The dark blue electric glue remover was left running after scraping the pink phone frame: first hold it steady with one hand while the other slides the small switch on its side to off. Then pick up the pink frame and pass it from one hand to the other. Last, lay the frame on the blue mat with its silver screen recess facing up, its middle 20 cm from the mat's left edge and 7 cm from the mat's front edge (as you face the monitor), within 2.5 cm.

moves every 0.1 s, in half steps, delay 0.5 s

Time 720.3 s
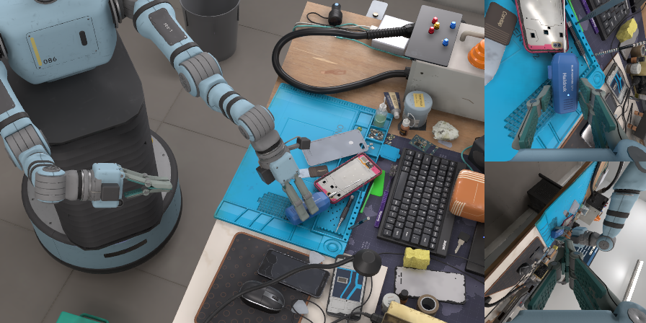C554 R455824474594529519514418556000e374836509 L529849478543584467540449424047e473816546

hold
hold
hold
hold
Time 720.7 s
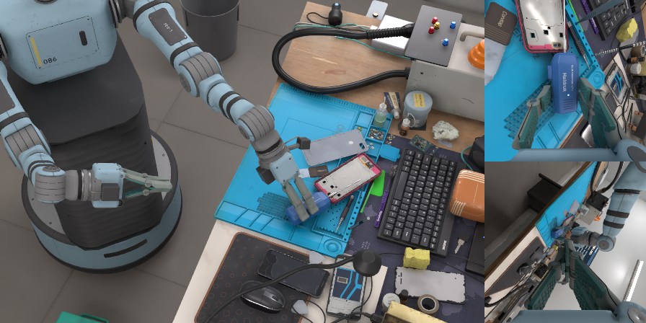C554 R455824474594529519514418556000e374836509 L529849478543584467540449424047e473816546

hold
hold
hold
L502510498500500502510
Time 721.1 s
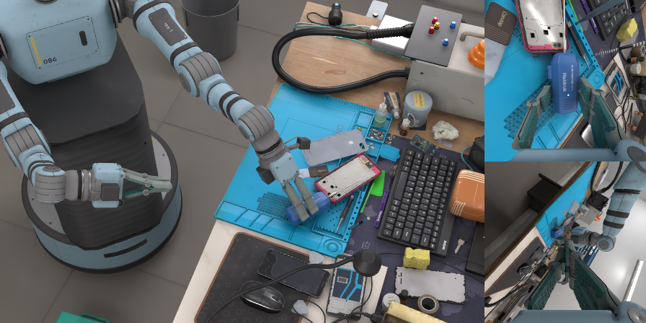C554 R455824474594529519514418556000e374836509 L529849478543584467540449424047e473816546

L502510498500500502508
hold
hold
hold
